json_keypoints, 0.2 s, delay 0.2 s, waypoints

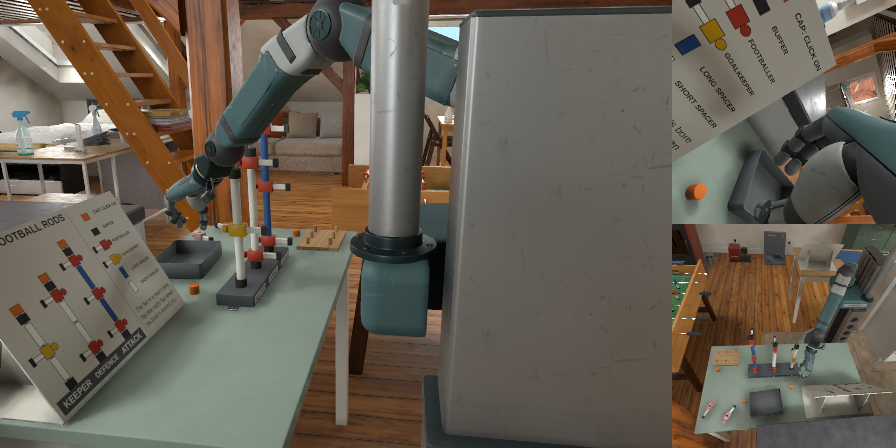R 470 635 189, 41 4 -91, 12 99 10, 40, tips 15 19 124, 21 75 125, 4 74 125. Base. Camera -554 165 504, 95 13 -28, 13 -99 0
{"arm": {"points": [421.3, 630.3, 298.6, 466.4, 605.6, 186.1, 473.8, 664.9, 192.1], "thumb": [14.9, 19.4, 124.1], "index": [21.1, 74.7, 125.4], "middle": [4.2, 74.3, 125.1]}, "base": [0.0, 0.0, 0.000]}

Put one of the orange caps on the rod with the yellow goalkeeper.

{"arm": {"points": [437.9, 654.0, 201.5, 497.7, 627.3, 96.5, 498.4, 687.0, 98.8], "thumb": [14.7, 19.3, 124.0], "index": [21.1, 75.6, 125.4], "middle": [4.1, 73.5, 125.1]}, "base": [-0.4, 0.0, 0.001]}
